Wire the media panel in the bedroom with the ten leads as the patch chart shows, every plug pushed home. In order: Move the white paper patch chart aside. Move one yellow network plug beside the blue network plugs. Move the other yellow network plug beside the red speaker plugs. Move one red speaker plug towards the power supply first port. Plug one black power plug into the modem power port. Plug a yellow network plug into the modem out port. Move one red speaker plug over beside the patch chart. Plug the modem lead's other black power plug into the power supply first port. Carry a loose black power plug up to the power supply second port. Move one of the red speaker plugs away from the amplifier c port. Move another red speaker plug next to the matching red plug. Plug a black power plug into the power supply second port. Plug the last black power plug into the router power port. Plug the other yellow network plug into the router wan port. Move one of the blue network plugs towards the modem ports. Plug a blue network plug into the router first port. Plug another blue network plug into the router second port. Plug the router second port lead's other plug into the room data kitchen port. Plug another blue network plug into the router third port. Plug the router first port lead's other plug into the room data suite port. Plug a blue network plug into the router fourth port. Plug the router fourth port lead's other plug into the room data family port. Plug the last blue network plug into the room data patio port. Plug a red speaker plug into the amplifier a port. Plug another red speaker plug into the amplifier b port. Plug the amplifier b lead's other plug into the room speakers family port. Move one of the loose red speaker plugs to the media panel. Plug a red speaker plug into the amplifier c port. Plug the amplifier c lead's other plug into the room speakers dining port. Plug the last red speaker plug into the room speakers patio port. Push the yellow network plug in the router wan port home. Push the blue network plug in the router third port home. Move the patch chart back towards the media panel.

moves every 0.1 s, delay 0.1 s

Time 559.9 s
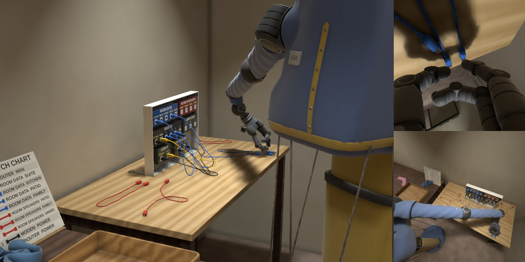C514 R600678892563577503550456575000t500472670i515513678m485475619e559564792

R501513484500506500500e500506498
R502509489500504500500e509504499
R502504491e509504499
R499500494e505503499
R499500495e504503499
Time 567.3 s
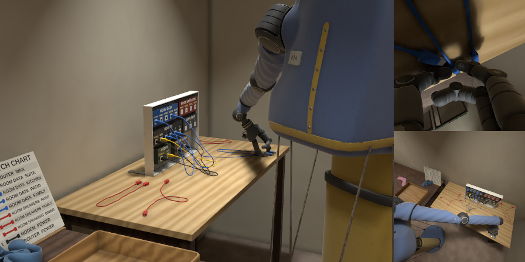C514 R601687889563578498556457571000t500474666i515501671m485475619e575572789

Re475492503
R499494497500498499500
R499483497500494500500
R500475496501491500500
R500474494500490500500
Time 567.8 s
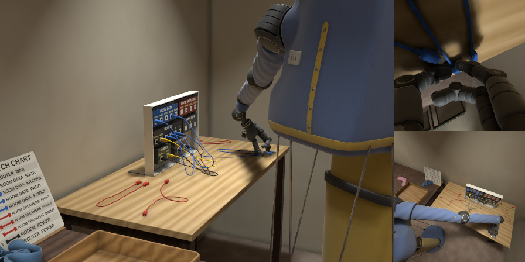C514 R601683889563577502552456574000t500474666i515501671m485475619e583570789

R498478494500490500500
R494480495500491500500
R493480496500491500500e516484504
R490481495499489499500e515468509
R486482490499484499500e523465508
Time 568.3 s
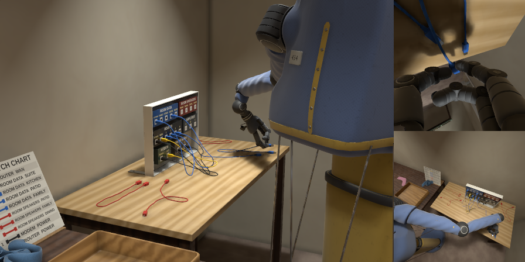C514 R599672888562577513539456581000t500474666i515501671m485475619e598568788

R481483487498480499500e527468504
R477485484498478500500e527465503
R473487483498476500500e522457505
R471488483499474499500e516449507
R470489482499474499500e514453505
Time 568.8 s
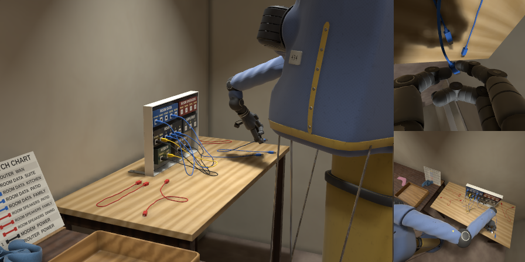C514 R587663881554576536502456590000t500474666i515501671m485475619e616542791

R470489482498474500500e518463500
R472488482498474500500e519469497
R472488483499473500500e520471495
R472488483499473500500
R472487484499473500500
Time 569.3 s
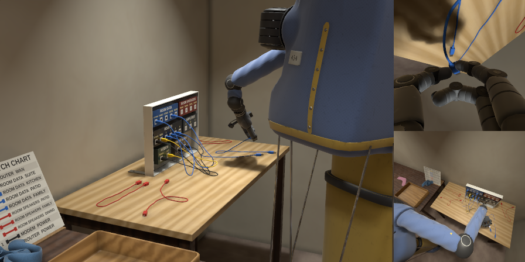C514 R574658874536576554464458583000t500474666i515501671m485475619e624527790

R470487483500473500500
R471488484500473500500
R471488484500473500500
R471488484500473500500e501463498
R472488484500473500500e497463499
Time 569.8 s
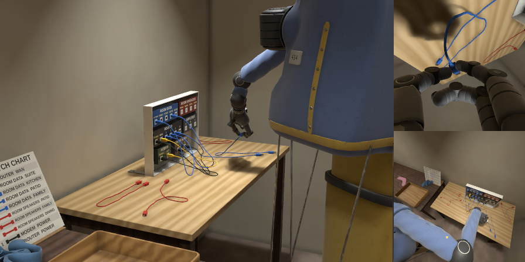C514 R558652867509576564429459558000t500474666i515501671m485475619e631510787

R472488485500473500500e492463500
R471487486501472500500e480457503
R471488485501472500500e463451507
R471488485500472500500e453451508
R471489485500473500500e448458508
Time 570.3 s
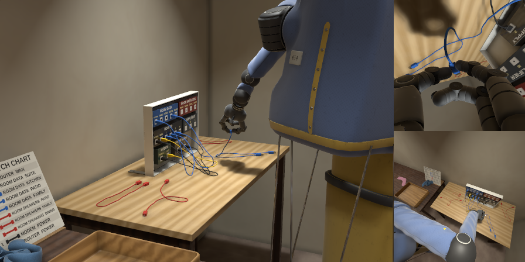C514 R542645858477576561409461515000t500474666i515501671m485475619e617482789

R471488486501473500500e448466507
R472488486501473501500e462478504
R472488486501472501500
R472487487501472501500
R471487487501473500500
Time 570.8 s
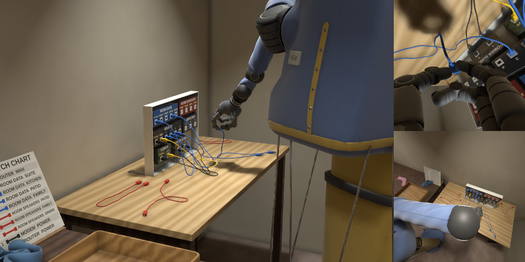C514 R528640852454576547411462475000t500474666i515501671m485475619e602471790

R465487489501473500500
R458487494501475501500
R451488504500481501500
R448491513500489500500e475511508
R450499518500495500500e478520510
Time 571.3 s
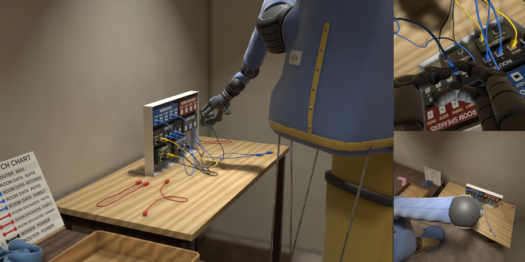C514 R508633848439575524430462440000t500474666i515501671m485475619e591468792

R455510518
R469520514
R481526507
R492524503
R496517500
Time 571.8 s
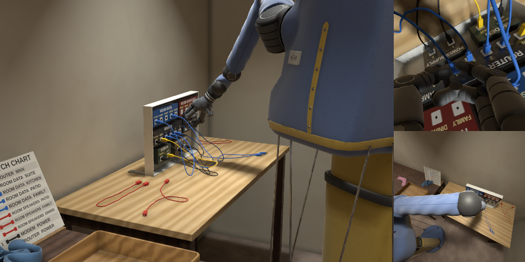C514 R489639857438576521433462437000t500474666i515501671m485475619e581480796

R499508499
R500503498
hold
hold
hold
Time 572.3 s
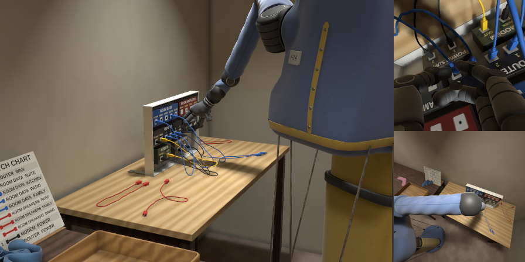C514 R488644857438575521432462437000t500474666i515501671m485475619e579484797

hold
R499500499
R500501500
hold
R500501499
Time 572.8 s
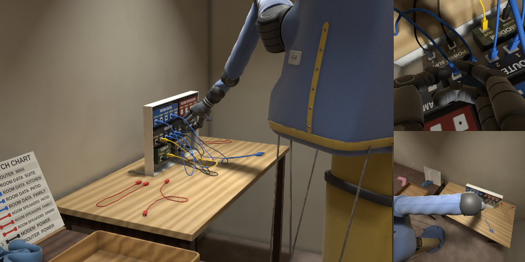C514 R488645857438575521432462437000t500474666i515501671m485475619e579484798

hold
hold
R499500502501499498500
R498501504502498496500
R497502504502498495500
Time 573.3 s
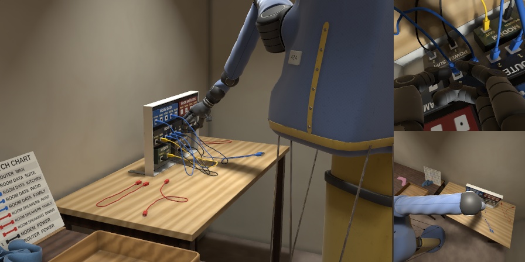C514 R487645859439577521432465435000t500474666i515501671m485475619e577484798

R498501502501499496500
hold
R501500499
hold
R500500499
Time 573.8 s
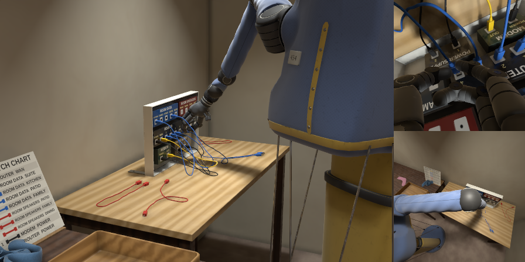C514 R487645860442579521432467435000t500474666i515501671m485475619e575483797

hold
R498500498503500499500
R498500498505500498500
R497500498
R497500499
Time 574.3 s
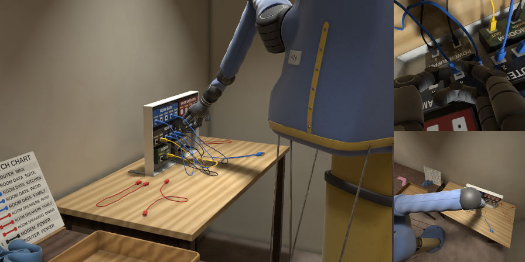C514 R487645860443579525431471433000t500474666i515501671m485475619e573482797

R497500500
R497501500
R496500500
hold
R497500499500500499500
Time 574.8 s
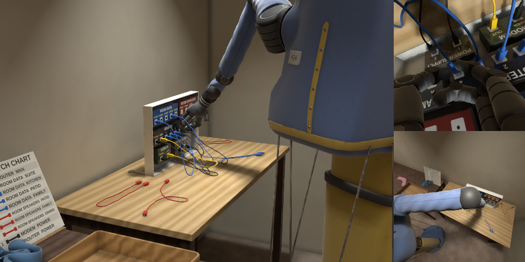C514 R486645860443579525431471433000t500474666i515501671m485475619e572482797

hold
R498500499
hold
hold
hold
R499500499500500499500
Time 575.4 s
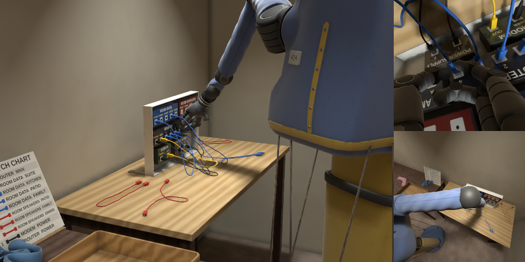C514 R485645860444579525431472433000t500474666i515501671m485475619e572482797

hold
R498500499
R498499499502500504500
R498499499504500508500
R500500499505500510500
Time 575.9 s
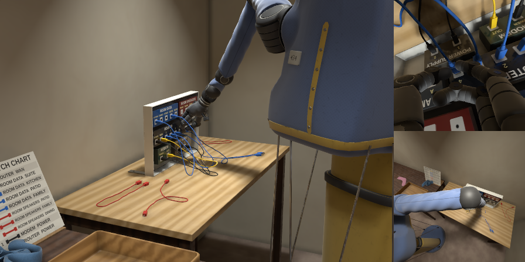C514 R485645860441576527432471433000t500474666i515501671m485475619e574483798

R499500499505500510500
R500500499504500507500
hold
hold
Rt500508503
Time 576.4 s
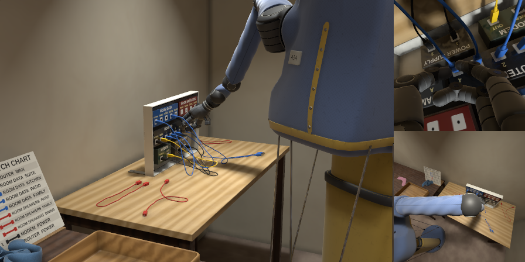C514 R485645860434569530435468431000t500474666i515501671m485475619e579488798

Rt500513502
Rt500514500
hold
R497501499
hold
hold
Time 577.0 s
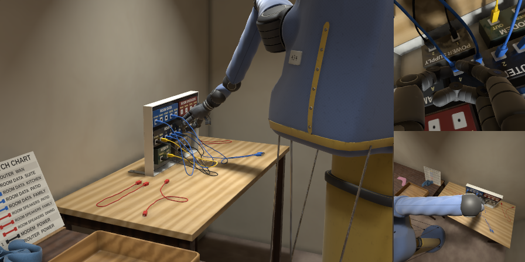C514 R486645860434569531435468431000t500475671i515501672m485475619e579488798

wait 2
R495501500
R492501501
R490500502
R489501503
R489501503
R488501503
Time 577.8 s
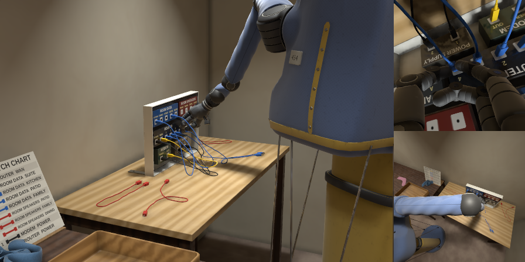C514 R485645861435569530434468432000t500474671i515501671m485475619e578488798

R491501502
hold
R492501502
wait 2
R495501501
R497501500
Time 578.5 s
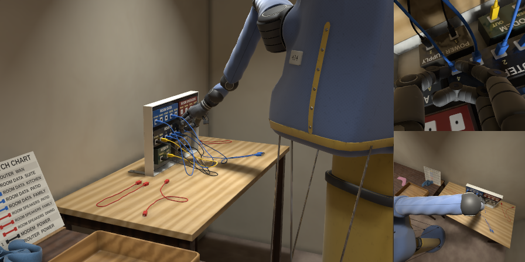C514 R483645861435569530434468432000t500473671i515500670m485475619e577488798

R499501499
R500500499
R500500499
hold
hold
Rt500487502i500515508
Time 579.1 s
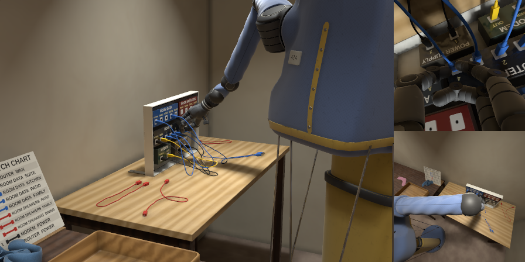C514 R484645861434569530435468431000t500473672i515501670m485475619e578488798

Rt500487498i500520509
Rt500485496i500526509
Rt500499497i500513505
Rt500507499i500500501
Rt500510501i500492500
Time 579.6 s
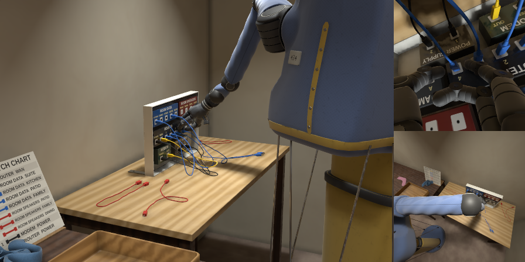C514 R484645861434569530435468431012t500462669i515519679m485475619e578488798

Rt500506502i500487499
R500501498i500487497
Rt500501501i500497499
Rt500501500i500504500
Rt500502500i500506501
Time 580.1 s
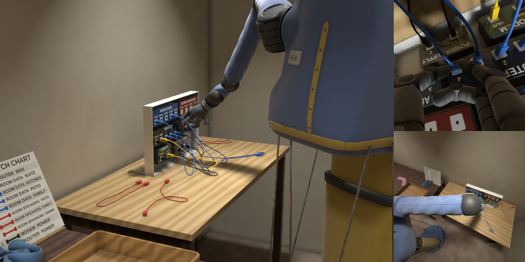C514 R484645861434569530435468431000t500470671i515507677m485475619e578488798

Ri500504500
R502499497i500502500
R513498492
R528496486t500502497
R545491478t500502496
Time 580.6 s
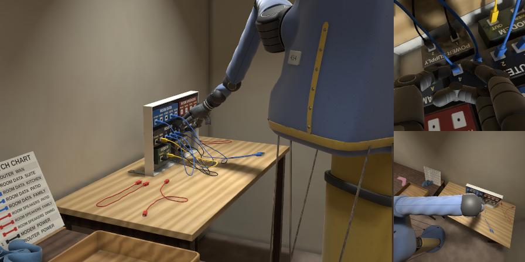C514 R488644860434569530435468431000t500471671i515512678m485475619e580487798

R554485474t500501498
R561484476499504500500t500499501
R561488482498510500500
R553498496498519500500t500499502
R543508510497526500500e519502496
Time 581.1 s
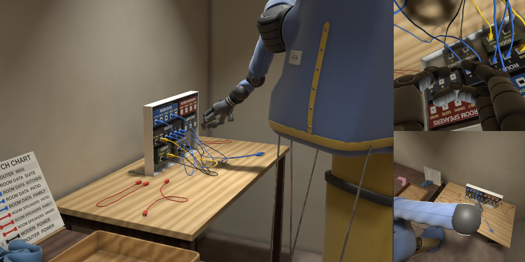C514 R517638849438569536428467439000t500472669i515512678m485475619e598476793

R536514519497529500500e510509500
R532515522497530500500
R531514522497531501500
R532513522497532501500
R533513522497532501500
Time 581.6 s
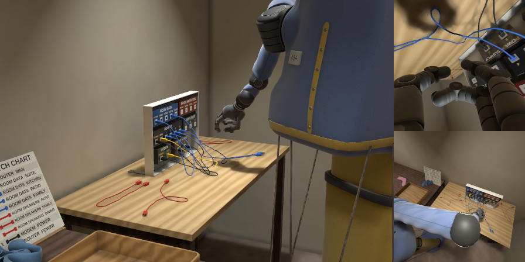C514 R539646862465572560408463491000t500472670i515512678m485475619e608481792

R532513523498532501500
R531513524498532501500
R530514524498532501500
R530513525498532501500
R531513525499532502500
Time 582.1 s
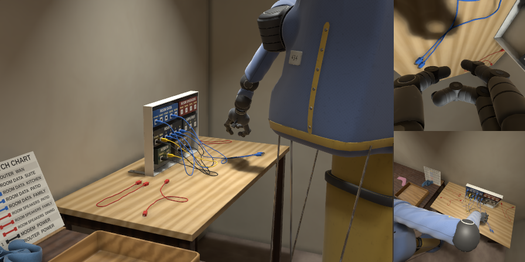C514 R555653873495574567417460538000t500472670i515512678m485475619e611490793

R531513525499532502500
R532513525499532502500
R531513525500532502500
R531513525500532502500
R531515526501532503500
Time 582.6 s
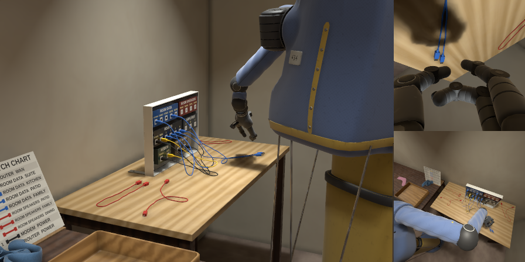C514 R575661887530576557456458579000t500472670i515512678m485475619e612514795

R531518525501531503500
R524525518501524501500
R514529511501516500500
R506526506501508500500e481540499
R501518502e491534497
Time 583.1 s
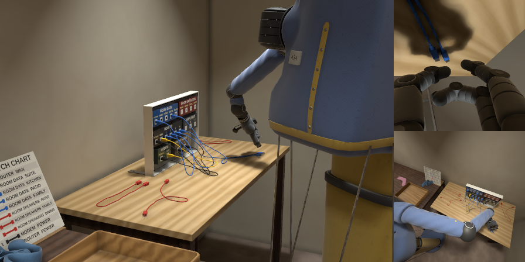C514 R586675896546577544489456589000t500472670i515512678m485475619e604536796

R500509499500501500500e496523497
R500503498e495513499
Re492506501
hold
R499500499
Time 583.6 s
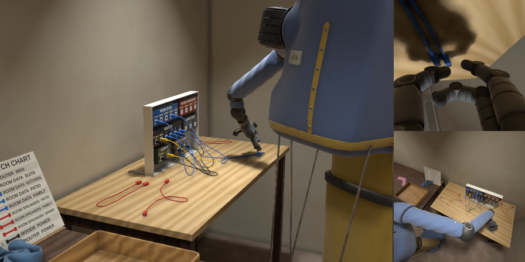C514 R586677896547577543490456589000t500472670i515512678m485475619e604541795

R503502499
R508503499501501500500
R512505499
R514506499500501500500
R516506499500502500500
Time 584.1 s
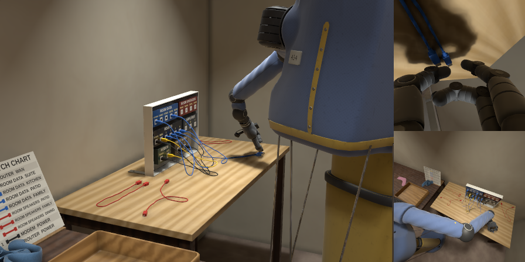C514 R591680896547577543491456589000t500472670i515512678m485475619e606542794

R515506499
R512509499
R509511499500501500500
R505510499
R502507499
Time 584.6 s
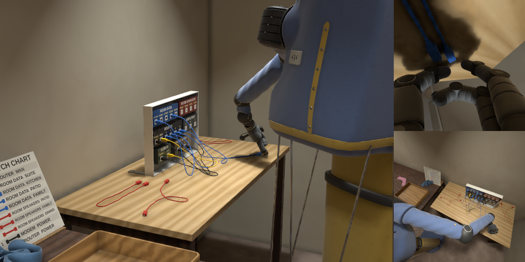C514 R597684896548577542493456590000t500472670i515512678m485475619e607545793

R500503499
Rt500501498
Rt500500496
Rt500498496
Rt500500497
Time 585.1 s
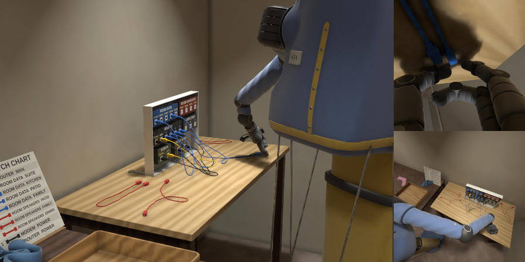C514 R597686896548577541493456590000t500473667i515512678m485475619e606547793

R500499498t500500502
R501500498t500500503
Rt500500504
R500500498t500500502
Rt500501500
Rt500502497
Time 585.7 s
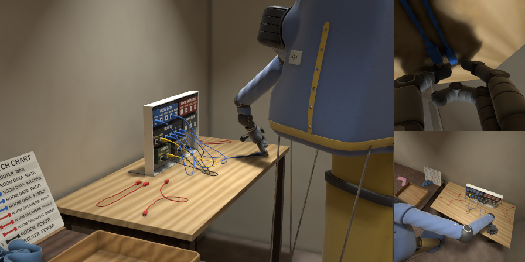C514 R597686896548577542493456590000t500474669i515512678m485475619e607547793

Rt500501496
R495499497
R491497495t500498502
R488497494t500497504
R488499494
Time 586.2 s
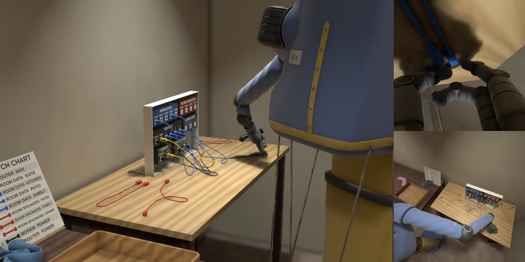C514 R595685895548577542493456590000t500475665i515512678m485475619e606547793

R487500494t500498503
R488500495
R488499495t500500501
R490498495t500502497
R496497497t500501496
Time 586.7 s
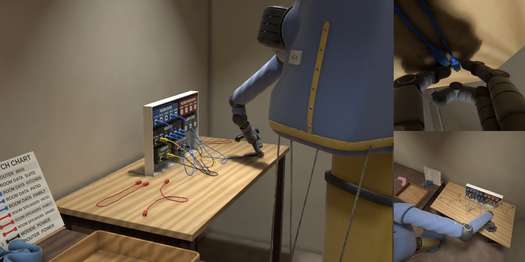C514 R589685893548577542493456590000t500472670i515512678m485475619e604547793

R502495499t500501498
Rt500499501
Rt500499503
Rt500498503
hold
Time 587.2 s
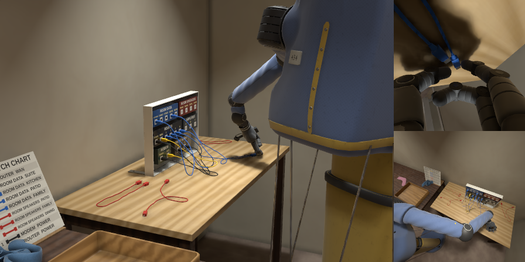C514 R589684893548577542493456590000t500472669i515512678m485475619e605547793

hold
R498501500
R496502500500499500500
R496504500
R497504500
R498503500
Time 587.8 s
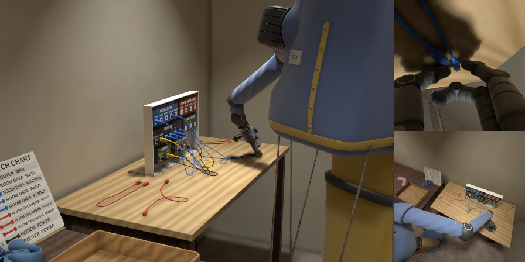C514 R587685894548577542492456590000t500472670i515512678m485475619e603548793

Rt500502497
Rt500501496
Rt500499496
Rt500500497
R500499498501499500500t500499502
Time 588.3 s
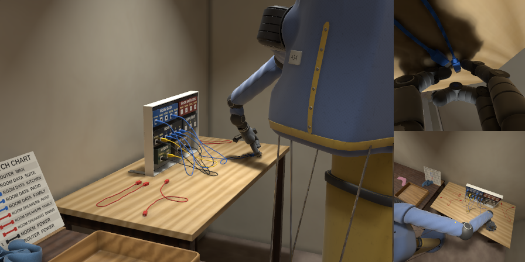C514 R587686894548577542492456590000t500473666i515512678m485475619e603548793

R501500498t500500504
Rt500499504
Rt500500502
Rt500501500
Rt500501497
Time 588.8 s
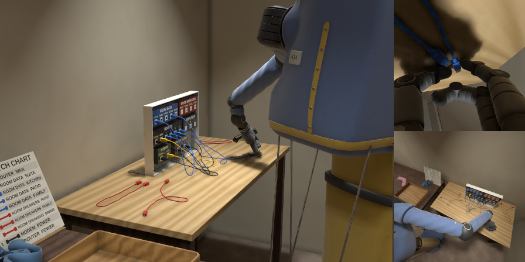C514 R587686894547577543491456589000t500474668i515512678m485475619e603548793

Rt500501495i500494497
Rt500499496i500481490
Rt500499498i500481489
Rt500498503i500483489
Rt500502504i500480486
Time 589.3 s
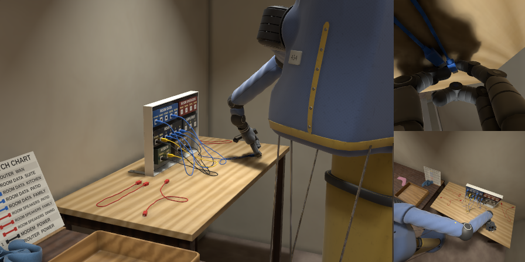C514 R587686894547577543491456589000t500472665i515501671m485475619e603548793

Rt500505504i500478485
Rt500509501i500478484
Rt500513499
Rt500515495
hold
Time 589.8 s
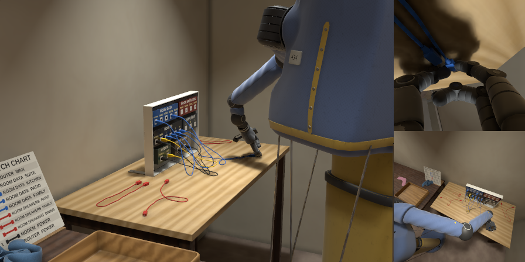C514 R587685894547577542491456589000t500472669i515500671m485475619e603548793

hold
hold
R503500502
R506499505
R509499508e493502501
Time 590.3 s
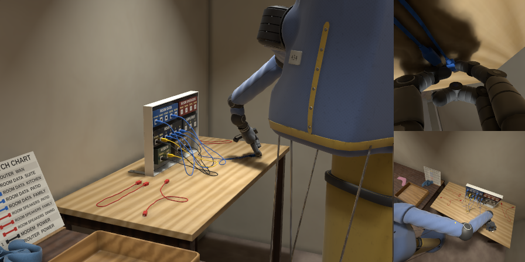C514 R588686895547577542491456589000t500473668i515500671m485475619e603548793

R510499508
R509499508
R507500505e497510498
R504500502e499510497
hold
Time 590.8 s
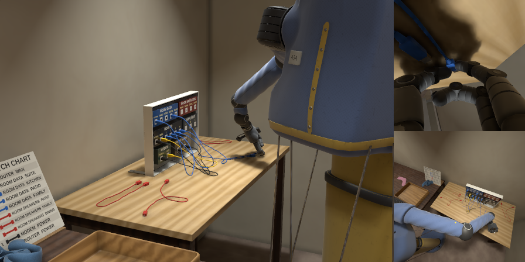C514 R592686899547577542491456589000t500473668i515500671m485475619e604549793

hold
hold
Rt500499500i500515508
Rt500501499i500520509
Rt500502497i500525509
Rt500501499i500514505
